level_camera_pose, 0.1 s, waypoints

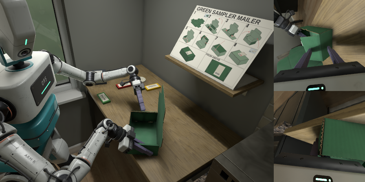R 79 748 577, 80 60 -5, 7 -1 100, 9. L 50 682 815, 25 58 -77, 5 79 61, 72. Base. Camera 775, 1 56 83, 100 -2 0
R520687394580560495507499600009 L512671454525558423505579561072 B500500500

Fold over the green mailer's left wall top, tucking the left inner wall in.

R520687395580560495507499600005 L512672451526572436506565576064
